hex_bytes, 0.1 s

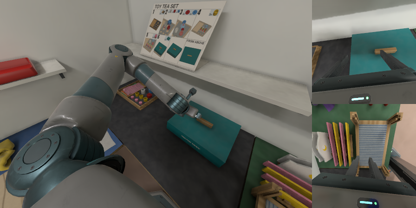R 514 396 -55, -2 100 2, -77 0 -64, 37. L 205 472 452, 45 72 52, 75 1 -66, 127. Base. Head 38 42. Camera 1377, 0 67 74, 100 0 0

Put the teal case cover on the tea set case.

800800800800800800B6B80C90381A7D781781F024800800800800800
